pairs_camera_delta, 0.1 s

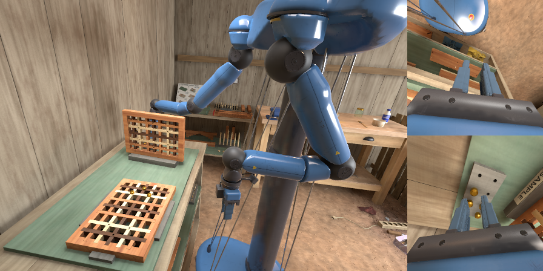R -361 3 1385, -22 92 32, 36 38 -85, 25. L 83 279 724, -6 92 39, 11 39 -91, 24. Base. Camera 1472, 6 -92 -38

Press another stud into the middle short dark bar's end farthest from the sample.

R: position x=+0 y=+0 z=+0 rotation rx=+0.1 ry=+0.1 rz=+0.0 | L: position x=+0 y=+0 z=+0 | base forward=+0 left=+0 turn_left=+0.0
